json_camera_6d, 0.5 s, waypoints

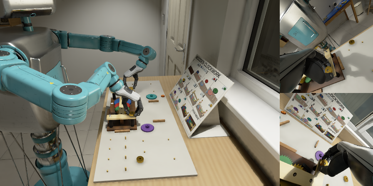R -34 89 864, 1 89 46, 99 7 -15, 19, tips 16 29 124, 23 61 125, 6 64 126. L -53 -32 1104, 1 90 45, 95 -15 29, 19, tips 16 -29 124, 24 -62 125, 6 -64 125. Base. Camera 564, -1 -89 -45
{"right": {"position": [-0.034, 0.089, 0.864], "rotation": [0.160, -0.454, 0.876, 0.987, 0.068, -0.145], "gripper": 0.019, "thumb": [0.016, 0.029, 0.124], "index": [0.023, 0.061, 0.125], "middle": [0.006, 0.064, 0.126]}, "left": {"position": [-0.053, -0.032, 1.104], "rotation": [-0.323, -0.419, 0.849, 0.946, -0.152, 0.285], "gripper": 0.019, "thumb": [0.016, -0.029, 0.124], "index": [0.024, -0.062, 0.125], "middle": [0.006, -0.064, 0.125]}, "base": [0.000, 0.000, 0.000]}

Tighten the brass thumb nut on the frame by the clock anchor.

{"right": {"position": [-0.034, 0.087, 0.863], "rotation": [0.439, -0.413, 0.798, 0.898, 0.188, -0.398], "gripper": 0.004, "thumb": [0.014, 0.043, 0.120], "index": [0.022, 0.054, 0.123], "middle": [0.006, 0.054, 0.122]}, "left": {"position": [-0.054, -0.033, 1.103], "rotation": [-0.038, -0.451, 0.892, 0.999, -0.027, 0.028], "gripper": 0.004, "thumb": [0.015, -0.044, 0.120], "index": [0.023, -0.054, 0.123], "middle": [0.006, -0.057, 0.122]}, "base": [0.000, 0.000, 0.000]}
